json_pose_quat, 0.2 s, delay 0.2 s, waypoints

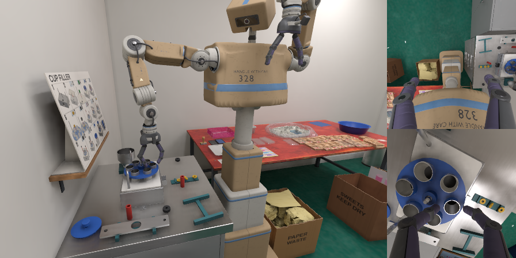R 139 -533 1005, 0 0 -100, -38 93 0, 45, tips 0 -31 146, 0 31 147. L 283 -16 1440, 0 0 -100, 0 -100 0, 126, tips 0 75 146, 0 -74 147. Base. Camera 941 -549 1409, -92 24 -30, 25 97 0
{"right": {"position": [0.139, -0.533, 1.005], "rotation": [0.001, -0.192, 0.981, -0.001], "gripper": 0.045, "thumb": [0.000, -0.031, 0.146], "index": [0.000, 0.031, 0.147]}, "left": {"position": [0.283, -0.016, 1.440], "rotation": [0.002, -1.000, 0.000, 0.001], "gripper": 0.126, "thumb": [0.000, 0.075, 0.146], "index": [0.000, -0.074, 0.147]}, "base": [0.000, 0.000, 0.000]}

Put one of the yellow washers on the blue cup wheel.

{"right": {"position": [0.136, -0.494, 1.022], "rotation": [0.043, -0.198, 0.979, 0.005], "gripper": 0.031, "thumb": [0.000, -0.025, 0.146], "index": [0.000, 0.024, 0.146]}, "left": {"rotation": [0.001, -1.000, 0.000, 0.001]}, "base": [-0.001, 0.000, 0.000]}
